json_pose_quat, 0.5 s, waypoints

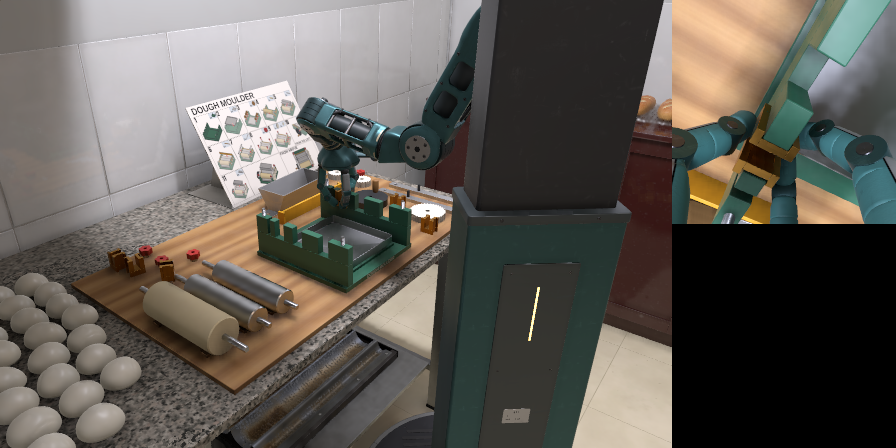R 365 283 94, 3 -4 -100, -75 66 -5, 22, tips 0 -31 155, 12 7 153, -12 7 153. Base. Camera -877 320 644, 90 -2 -44, -3 -100 -1
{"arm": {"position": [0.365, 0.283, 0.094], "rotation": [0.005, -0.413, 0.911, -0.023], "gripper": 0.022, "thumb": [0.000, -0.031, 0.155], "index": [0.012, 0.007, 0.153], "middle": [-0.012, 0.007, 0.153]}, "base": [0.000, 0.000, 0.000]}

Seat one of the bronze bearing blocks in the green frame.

{"arm": {"position": [0.364, 0.282, 0.093], "gripper": 0.029, "thumb": [0.000, -0.034, 0.155], "index": [0.015, 0.009, 0.153], "middle": [-0.015, 0.008, 0.153]}}
